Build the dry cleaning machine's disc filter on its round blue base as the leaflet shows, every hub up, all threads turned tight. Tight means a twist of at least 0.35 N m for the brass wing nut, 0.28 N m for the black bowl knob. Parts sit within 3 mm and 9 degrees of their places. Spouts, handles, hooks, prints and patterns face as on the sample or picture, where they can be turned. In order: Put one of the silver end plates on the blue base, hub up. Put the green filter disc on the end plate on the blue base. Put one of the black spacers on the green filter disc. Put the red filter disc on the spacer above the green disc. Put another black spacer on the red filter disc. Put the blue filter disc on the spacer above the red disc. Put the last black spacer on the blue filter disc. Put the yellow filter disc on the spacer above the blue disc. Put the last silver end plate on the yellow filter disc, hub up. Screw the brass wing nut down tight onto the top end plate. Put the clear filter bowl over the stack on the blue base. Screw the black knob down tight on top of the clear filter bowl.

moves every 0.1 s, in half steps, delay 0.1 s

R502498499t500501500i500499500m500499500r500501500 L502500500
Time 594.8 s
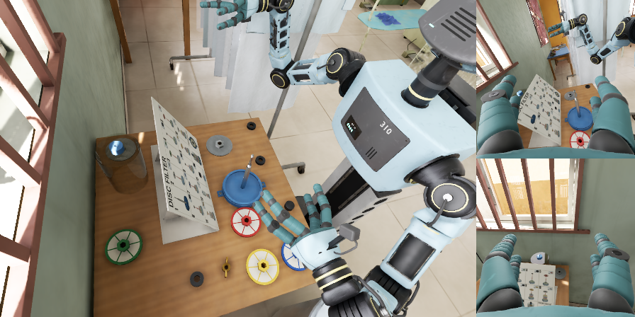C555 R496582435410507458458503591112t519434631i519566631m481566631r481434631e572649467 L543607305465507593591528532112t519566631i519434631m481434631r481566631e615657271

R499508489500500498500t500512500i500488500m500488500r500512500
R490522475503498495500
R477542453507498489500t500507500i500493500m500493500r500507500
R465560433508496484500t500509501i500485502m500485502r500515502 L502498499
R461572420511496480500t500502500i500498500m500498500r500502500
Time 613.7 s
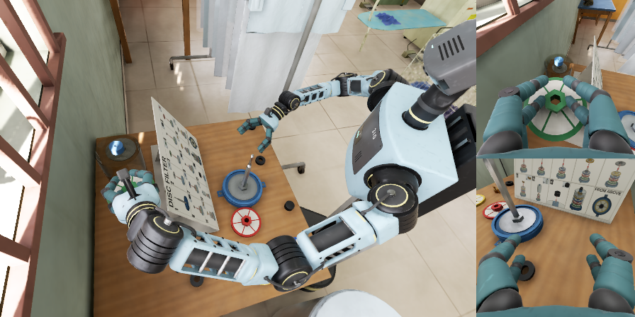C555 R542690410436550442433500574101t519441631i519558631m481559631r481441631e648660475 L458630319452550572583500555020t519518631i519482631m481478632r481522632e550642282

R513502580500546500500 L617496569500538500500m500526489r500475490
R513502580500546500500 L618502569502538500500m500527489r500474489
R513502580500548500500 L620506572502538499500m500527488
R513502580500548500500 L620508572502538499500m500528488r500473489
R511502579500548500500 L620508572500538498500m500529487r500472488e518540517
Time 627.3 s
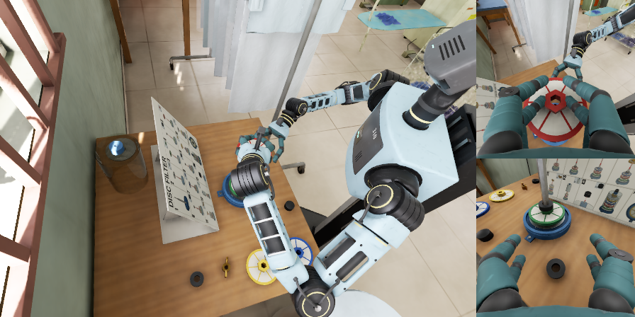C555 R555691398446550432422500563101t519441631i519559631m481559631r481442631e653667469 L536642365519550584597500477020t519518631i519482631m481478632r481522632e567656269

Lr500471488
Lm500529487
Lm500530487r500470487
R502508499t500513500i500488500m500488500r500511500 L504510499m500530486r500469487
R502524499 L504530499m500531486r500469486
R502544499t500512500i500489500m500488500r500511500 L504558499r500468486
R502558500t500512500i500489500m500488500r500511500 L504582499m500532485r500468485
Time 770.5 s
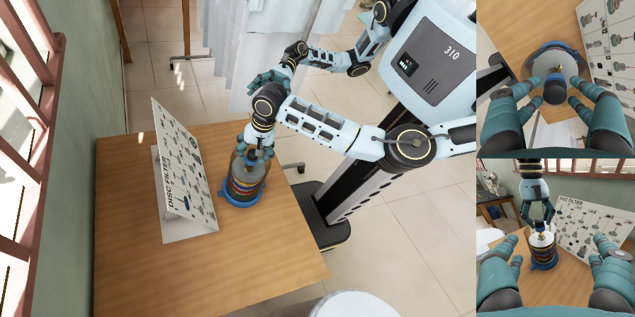C555 R546637414452529417413500550110t519437631i519563631m481563631r481437631e646634479 L535652363500600500400500501040t518528631i519472631m481472631r481528631e604592330

L502498499500368500500
L502498499500368500500
L502498499500368500500
L504498499500368500500
L504500499500368500500
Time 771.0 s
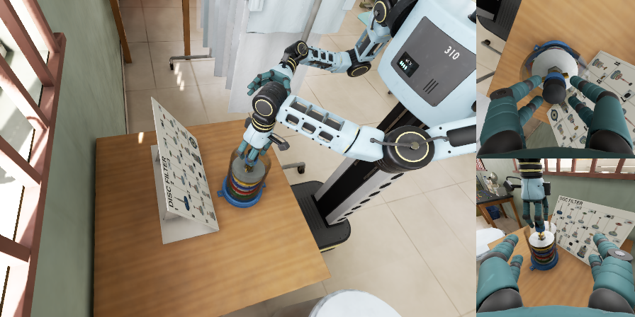C555 R546637414452529417413500550110t519437631i519563631m481563631r481437631e646634479 L535652363500600500444500417040t518528631i519472631m481472631r481528631e605594330

L502498499500368500500e503514513
L502498499500368500500
L504498499500370500500
L504500499500374500500
L504500499500394500500
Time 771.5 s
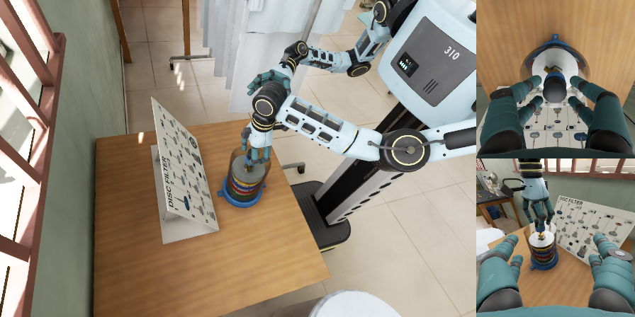C555 R546637414452529417413500550110t519437631i519563631m481563631r481437631e646634479 L535651363500600500537500407040t518528631i519472631m481472631r481528631e606596332

L502500499500418500500
L502498499500452500500
hold
hold
hold
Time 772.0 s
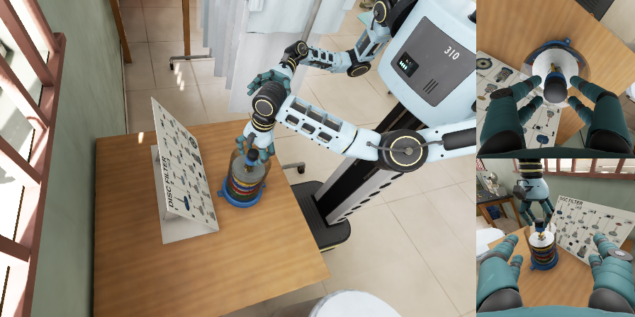C555 R546637414452529417413500550110t519437631i519563631m481563631r481437631e646634479 L535652363500600500575500434040t518528631i519472631m481472631r481528631e606597333

hold
hold
hold
L505498497
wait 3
L504498499500502500500t500494500i500506500m500506500r500495500
L502498499500506500500t500487500i500512500m500512500r500489500
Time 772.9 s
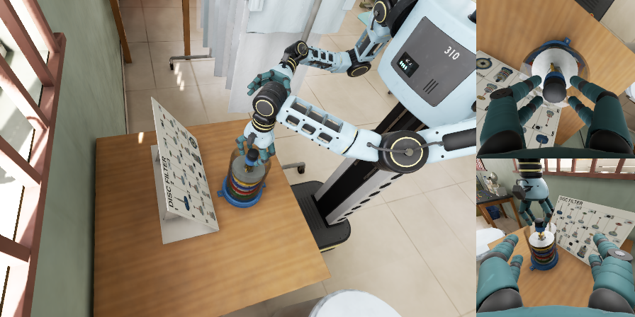C555 R546637414452529417413500550110t519437631i519563631m481563631r481437631e646634479 L535651363500600500575500434040t518528631i519472631m481472631r481528631e606598333

L502498499500508500500i500512500m500512500r500489500
L502498499502512500500t500494500i500507500m500510500r500489500
L504498499502530500500t500496500i500502500m500505500r500496500
L504498499500552502500t500499500i500499500m500503500r500496500
L504498499500584502500t500494498i500509497m500507498r500495498
